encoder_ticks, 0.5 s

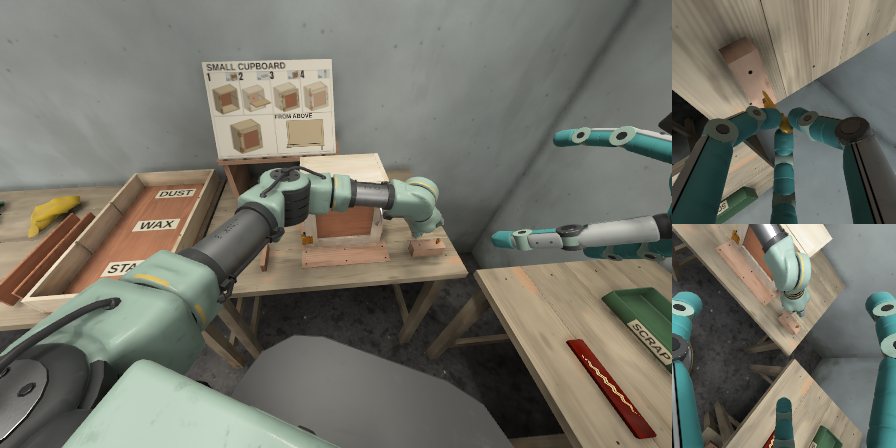R joints 92 48 -32 143 -124 121 -85, 373 -152 482, 58 46 -67, 70 -70 12, 142, tips 0 -82 147, 71 41 147, -71 41 147. L joints 79 7 -94 73 70 -67 -47, 666 -70 143, 54 -24 -80, 72 63 30, 9, tips 0 13 146, 10 -6 147, -11 -6 147. Torso joints 406. Base. Head 19 45. Camera 104 24 662, 66 23 -71, 32 -95 0
3090,2597,1682,3678,637,3430,1084,142,0,-82,147,71,41,147,-71,41,147,2951,2127,976,2883,2845,1286,1511,9,0,13,146,10,-6,147,-11,-6,147,406,0,0,2048,2261,2563

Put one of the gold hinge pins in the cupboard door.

3089,2597,1682,3678,636,3429,1084,142,0,-82,147,71,41,147,-71,41,147,3062,2327,983,3194,2956,1185,1578,0,0,7,143,1,-1,142,-3,-1,142,406,0,0,2048,2261,2563
